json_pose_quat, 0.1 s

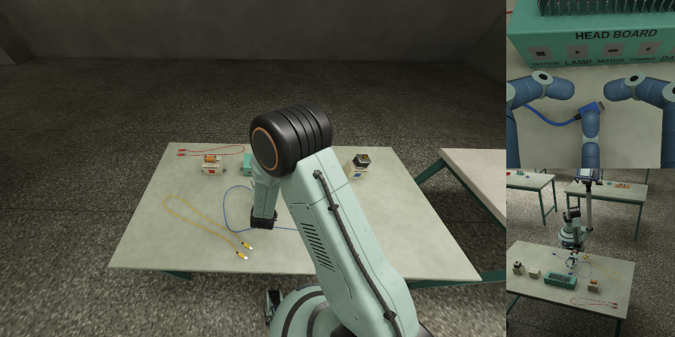R 483 167 78, 86 -7 -50, -32 -85 -43, 30, tips 0 -25 133, 19 11 133, -19 11 133. Base. Camera 45 211 736, 62 1 -78, 1 -100 0
{"arm": {"position": [0.483, 0.167, 0.078], "rotation": [0.108, -0.828, 0.256, -0.487], "gripper": 0.030, "thumb": [0.000, -0.025, 0.133], "index": [0.019, 0.011, 0.133], "middle": [-0.019, 0.011, 0.133]}, "base": [0.000, 0.000, 0.000]}

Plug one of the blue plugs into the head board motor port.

{"arm": {"position": [0.480, 0.174, 0.076], "rotation": [0.057, -0.840, 0.257, -0.474], "gripper": 0.027, "thumb": [0.000, -0.021, 0.133], "middle": [-0.019, 0.010, 0.133]}}
